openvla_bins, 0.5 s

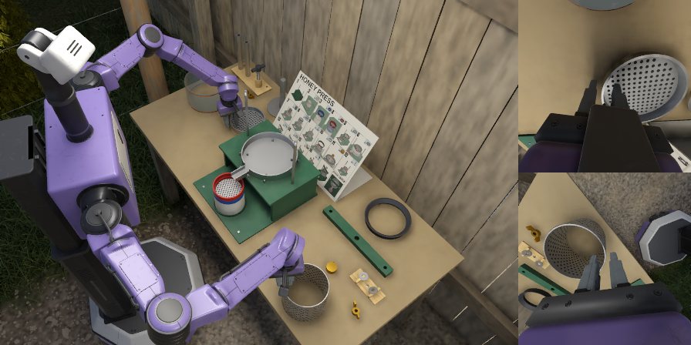R 72 308 1276, 1 60 80, -100 8 -4, 22. L -116 -208 1854, 1 59 81, 94 -29 19, 30. Base. Camera 1394, -1 -59 -80

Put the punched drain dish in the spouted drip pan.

128 128 128 128 128 128 58 128 128 128 128 128 128 0 128 128 128
